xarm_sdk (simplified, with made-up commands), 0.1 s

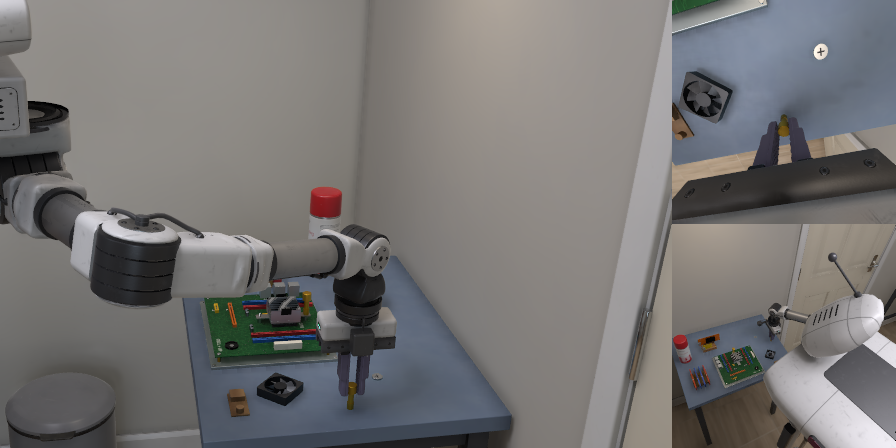R 654 -267 40, 0 0 -100, 97 -24 0, 15. Base. Camera 99 -1207 725, 44 82 -36, 89 -46 6
arm.set_servo_cartesian([653.6, -267.4, 39.7, 179.9, 0.0, 76.1])
arm.set_gripper_position(115)
base.move(0.0, 0.0, 0.0)

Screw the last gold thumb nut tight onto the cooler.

arm.set_servo_cartesian([653.6, -267.4, 49.7, 179.9, 0.0, 76.1])
arm.set_gripper_position(87)
base.move(-0.1, 0.0, 0.0)
